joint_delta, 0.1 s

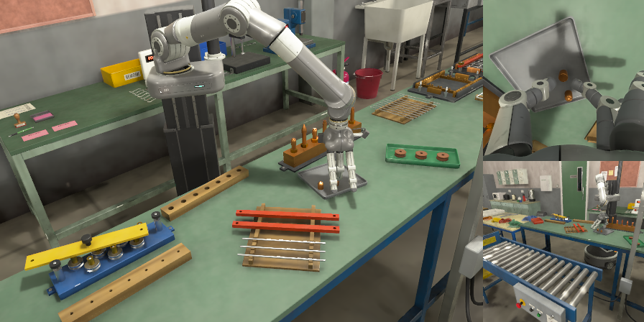R joints -42 67 20 72 -39 54 59, 448 538 60, -1 0 -100, 100 -8 -1, 27, tips 0 -26 175, 30 123 158, 0 24 178, -30 118 163. Torso joints 932. Base. Camera 1590 191 801, -87 2 -50, 7 99 -9

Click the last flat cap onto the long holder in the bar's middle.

R499498499503500496504501t500500500i500502498m500500500r500505496 B500500500
